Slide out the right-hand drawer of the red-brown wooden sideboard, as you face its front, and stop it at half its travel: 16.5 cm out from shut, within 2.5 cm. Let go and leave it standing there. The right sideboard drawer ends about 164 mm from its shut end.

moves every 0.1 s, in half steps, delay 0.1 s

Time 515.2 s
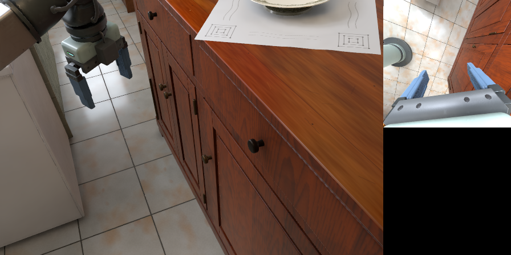C542 R447603395499599511561492579094e430553372

hold
R503502494502496496500
R510506488503492489500
R518510475504486480500
R526514469504480472500
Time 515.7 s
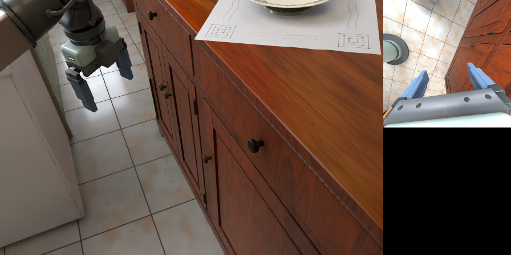C542 R448604393504599512557488581094e429554370

R530516462506476465500
R532516458503472462500
R535518455499470460500
R539518454498468459500
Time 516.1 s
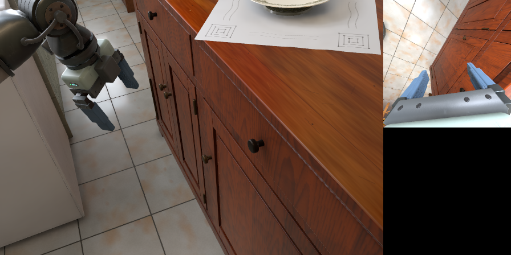C542 R455607384527595518535473590094e422559359

R542520451496468460500
R545522448491466460500
R546522450486466461500
R552524450483464461500
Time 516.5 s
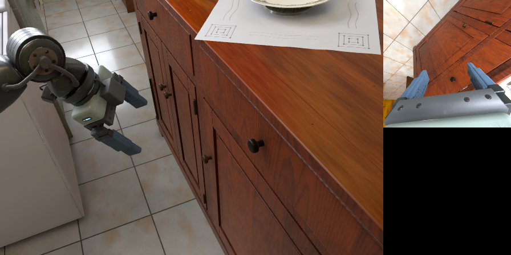C542 R464612373549584523502473596094e417568346

R556528454479464465500
R559528457477466469500
R554526473480472478500
R549524485484478485500
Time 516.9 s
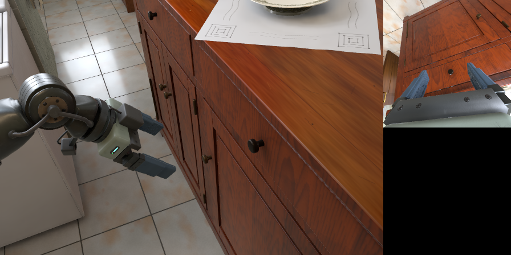C542 R476618363562574525472491596094e419578335

R540518496488486492500
R527510503494494497500
R514506503
R504502502500500500500
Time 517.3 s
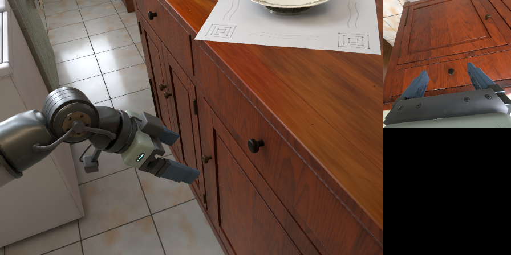C542 R484621362564572526463500593094e426583334

hold
R500500500
R500502500500500500460
R513506505500500500460
R530510516500500500460
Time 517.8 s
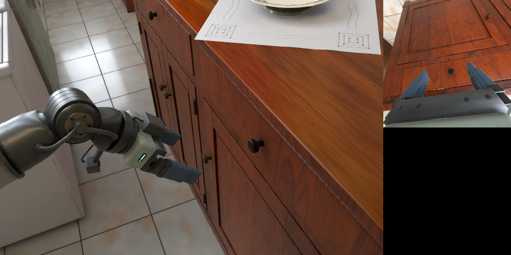C542 R485622363564572526463500593094e427583334

R553518525500500500460
R574526533500500497500
R586530538
R587532539501498499500
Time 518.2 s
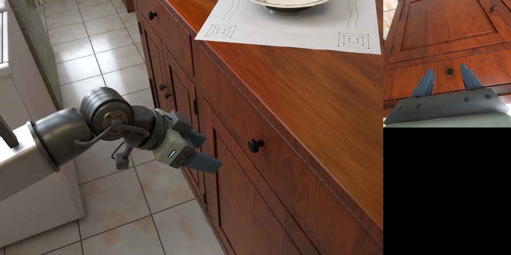C542 R498626369565572526463500593059e437587339

R579528536501498499500
R569524531502500496500
R551518524
R536512516
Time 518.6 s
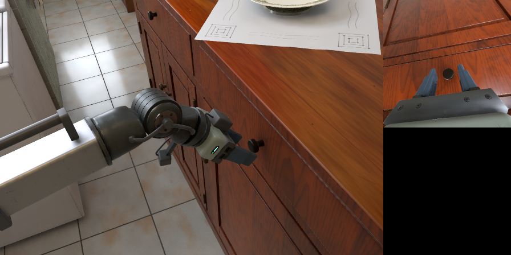C542 R515632376566570527462500593051e454593347

R522508510
R514506506
hold
hold
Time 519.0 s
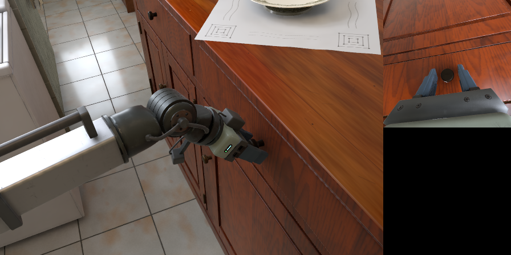C542 R519634378566570527462500593051e460595349

R500500500500498500460
R500500500500498500460
R500500500500500500460
R500500500500500500460
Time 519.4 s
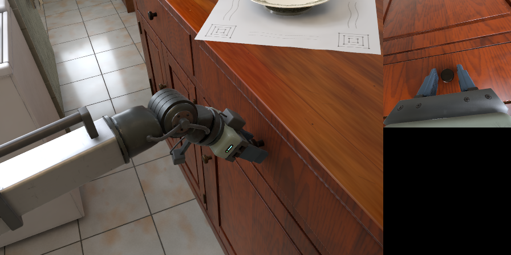C542 R519634378566570528461500592043e460595349

R500500500500500500462
hold
hold
R494500497
R483500494
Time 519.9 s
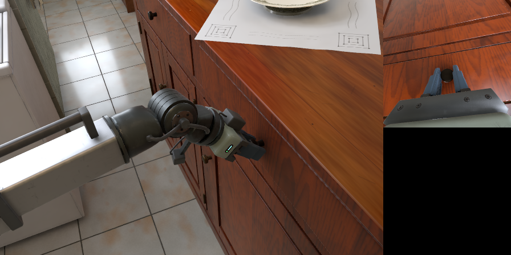C542 R519634378566570528461500592029e460595349

R463500483
R436500472
R410500460
R399500457
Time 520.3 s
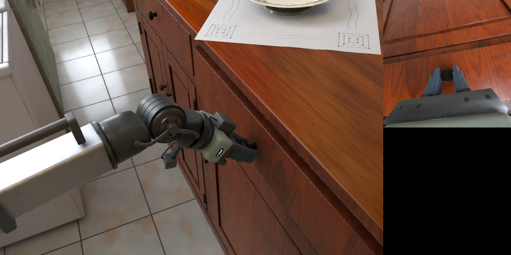C542 R514634376567569528461500592029e455595347

R393500454
R389500452
R397500456
R407500458
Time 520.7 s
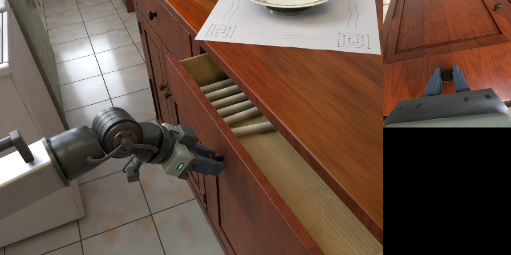C542 R496634368567569528461500592029e438595340

R422500465
R436500472
R449500476
R460500480
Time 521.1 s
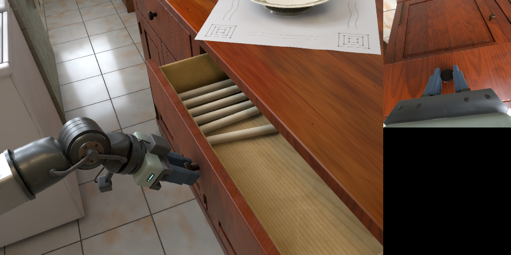C542 R485634364567569528461500592029e426596334

R470500484
R474500486
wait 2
R478500488498500504540
R479500489498500504540
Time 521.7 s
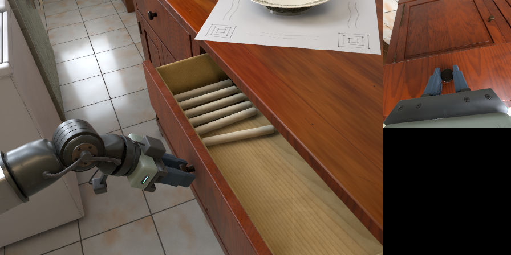C542 R484634363567569528461500592029e424596333

R479500489498500504540
R483498491500500503540
R496500498499500501540
R500500500499500501540
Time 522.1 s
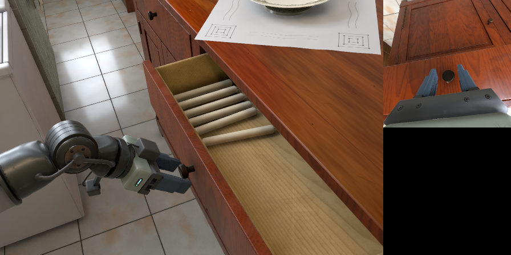C542 R481634362566570528462500592054e422595332

R493498498500500500536
R485494495
R471488489499500501500
R456480481
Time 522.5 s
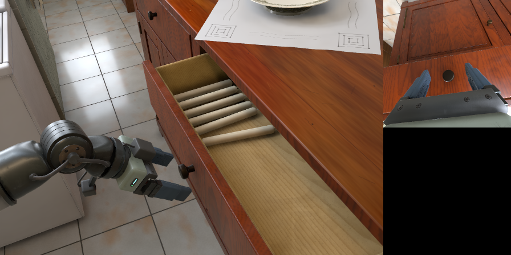C542 R479633361566570527462500592090e421595332

R445470475500500503500
R438464473
R447466478500500503500
R458470481
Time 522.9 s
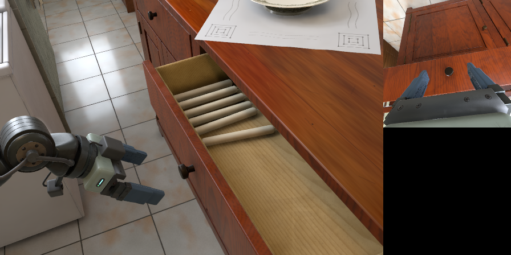C542 R466626356565571527462500592094e410589327

R472478487499500501500
R482486492
R493492498
hold
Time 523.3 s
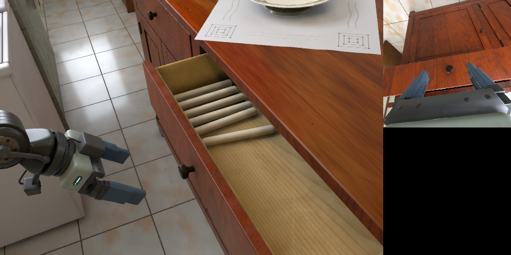C542 R461622353564572526462500592094e404584324

hold
hold
hold
hold
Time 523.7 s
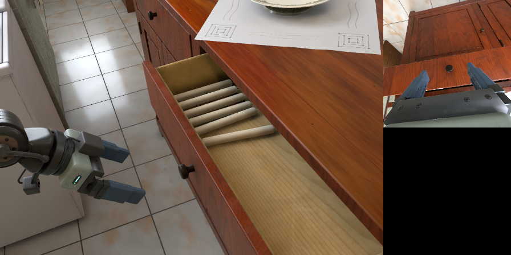C542 R461622353564572526462500592094e404584324

hold
hold
hold
hold
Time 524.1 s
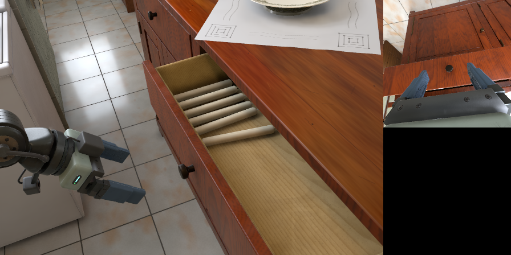C542 R461622354564572526462500592094e404584324

done
